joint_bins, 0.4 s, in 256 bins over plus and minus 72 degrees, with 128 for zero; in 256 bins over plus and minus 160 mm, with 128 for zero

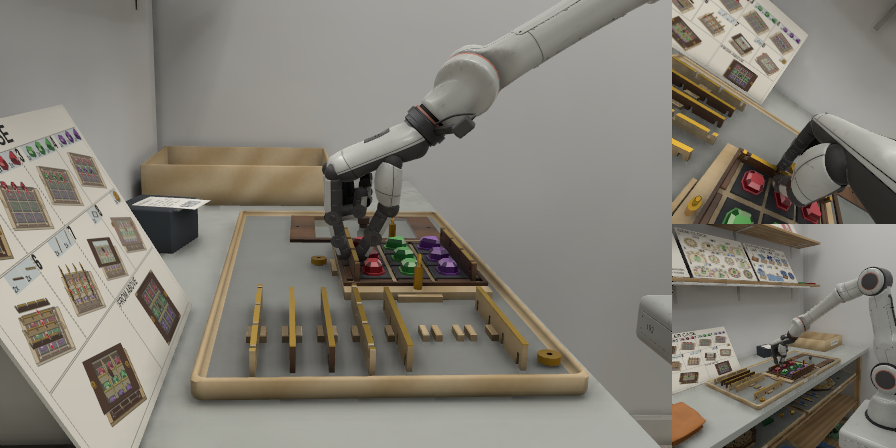R joints 6 6 116 -7 17 -2, 664 -42 56, 10 -2 -99, 99 -11 10, 0, tips 21 52 176, 23 78 179, 9 64 89, -14 60 80, -31 60 72. Torso joints 373. Base. Camera 765 954 332, -7 -97 -23, -100 7 2

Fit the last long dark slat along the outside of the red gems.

128 128 128 128 128 128 13 128 123 128 127 132 127 128 126 137 129 124 134 128 126 135 128 128 128 128
